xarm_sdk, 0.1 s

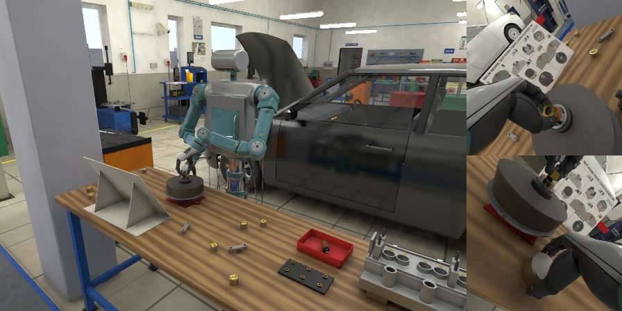R 316 -113 29, 0 0 -100, 100 -9 0, 66, tips 15 5 125, 24 87 126, 7 85 126. L 445 -2 155, 2 -2 -100, -94 35 -2, 19, tips 16 -28 124, 24 -64 125, 7 -61 124. Base. Camera 1424 1064 715, -75 -58 -31, -61 79 1
right.set_servo_cartesian([316.4, -113.0, 29.5, -179.9, 0.1, 84.8])
right.set_gripper_position(585)
right.move_thumb(15.4, 5.0, 124.7)
right.move_index(23.7, 87.0, 125.6)
right.move_middle(6.6, 85.2, 125.6)
left.set_servo_cartesian([445.3, -2.4, 155.1, -178.7, -0.7, -110.3])
left.set_gripper_position(170)
left.move_thumb(15.7, -28.2, 124.1)
left.move_index(24.1, -63.6, 125.4)
left.move_middle(6.5, -61.2, 124.5)
base.move(0.0, 0.0, 0.0)

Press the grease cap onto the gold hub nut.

right.set_servo_cartesian([316.5, -113.2, 29.6, -179.9, 0.1, 84.7])
right.set_gripper_position(527)
right.move_thumb(15.4, 7.2, 124.7)
right.move_index(23.7, 83.0, 125.6)
right.move_middle(6.6, 80.2, 125.6)
left.set_servo_cartesian([444.7, -2.9, 151.3, -178.7, -0.7, -110.3])
left.set_gripper_position(38)
left.move_thumb(18.6, -47.8, 118.1)
left.move_index(21.7, -50.5, 120.8)
left.move_middle(6.4, -55.8, 122.1)
base.move(0.0, -0.1, 0.0)
